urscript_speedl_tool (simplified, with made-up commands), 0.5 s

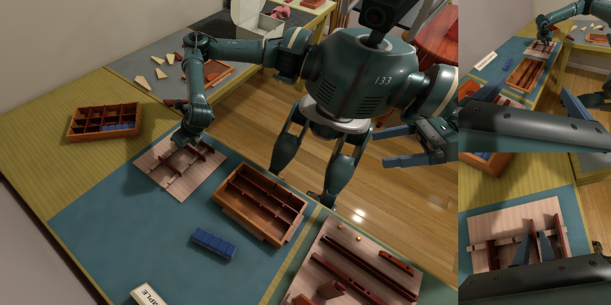R -145 624 526, -37 89 28, 61 0 79, 20. L 362 398 332, -86 50 14, 32 29 90, 110. Base. Camera 655, 2 79 62, 100 -3 0

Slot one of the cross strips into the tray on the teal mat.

right: speedl(in_tool([0.000, 0.001, 0.000, 0.00, 0.00, 0.00]), a=5)
right: rq_move(252)
left: speedl(in_tool([0.000, 0.000, 0.000, 0.00, 0.00, 0.00]), a=5)
left: rq_move(0)
set_base([0.000, 0.000, 0.000])
